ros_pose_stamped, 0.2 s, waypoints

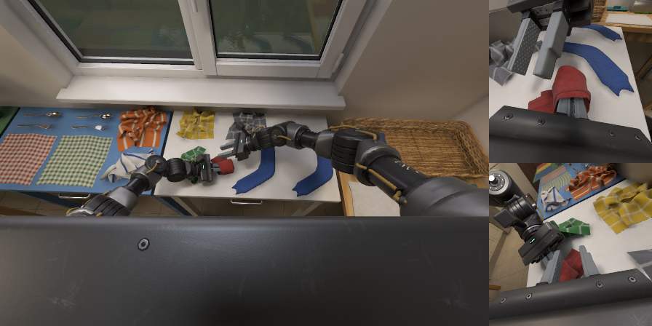R 514 93 878, 0 86 -50, 98 -11 -18, 33. L 468 82 821, 25 -87 -43, -96 -17 -22, 4. Base. Head 0 64. Camera 110 0 1604, 44 0 -90, 0 -100 0
right_pose: {position: {x: 0.5143, y: 0.0928, z: 0.8783}, orientation: {x: -0.677, y: -0.543, z: -0.313, w: 0.387}}
right_gripper: {position: 0.0333}
left_pose: {position: {x: 0.4684, y: 0.0822, z: 0.8209}, orientation: {x: 0.608, y: -0.587, z: 0.464, w: 0.265}}
left_gripper: {position: 0.0037}
base: {forward: 0.0000, left: 0.0000, turn_left: 0.000}
head: {pan: 0.001, tilt: 1.121}

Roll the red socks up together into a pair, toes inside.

right_pose: {position: {x: 0.5099, y: 0.0778, z: 0.8874}, orientation: {x: -0.675, y: -0.592, z: -0.275, w: 0.343}}
right_gripper: {position: 0.0393}
left_pose: {position: {x: 0.4701, y: 0.0836, z: 0.8180}, orientation: {x: 0.611, y: -0.589, z: 0.461, w: 0.261}}
left_gripper: {position: 0.0047}
